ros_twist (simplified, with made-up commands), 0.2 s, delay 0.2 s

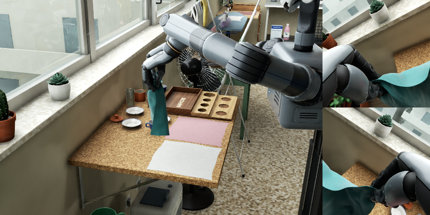R 565 -82 323, 1 22 -98, 100 -4 0, 0, tips 15 44 124, 24 52 125, 6 54 125, -13 48 121. L 562 59 335, 1 -8 -100, -100 -7 0, 0, tips 16 -40 124, 24 -49 125, 6 -46 124, -13 -48 121. Base. Camera 448 1346 794, 6 -92 -39, -100 -7 0

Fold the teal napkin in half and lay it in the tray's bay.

right_twist: {linear: {x: -0.039, y: 0.006, z: 0.013}, angular: {x: -0.26, y: 0.02, z: 0.15}}
right_gripper: {position: 0.000}
right_thumb: {thumb_x: 0.000, thumb_y: 0.000, thumb_z: 0.000}
right_index: {index_x: 0.000, index_y: 0.000, index_z: 0.000}
right_middle: {middle_x: 0.000, middle_y: 0.000, middle_z: 0.000}
right_ring: {ring_x: 0.000, ring_y: 0.000, ring_z: 0.000}
left_twist: {linear: {x: -0.036, y: 0.026, z: -0.016}, angular: {x: 0.00, y: 0.01, z: -0.17}}
left_gripper: {position: 0.000}
left_thumb: {thumb_x: 0.000, thumb_y: 0.000, thumb_z: 0.000}
left_index: {index_x: 0.000, index_y: 0.000, index_z: 0.000}
left_middle: {middle_x: 0.000, middle_y: 0.000, middle_z: 0.000}
left_ring: {ring_x: 0.000, ring_y: 0.000, ring_z: 0.000}
cmd_vel: {linear: {x: 0.000, y: 0.000}, angular: {z: 0.00}}
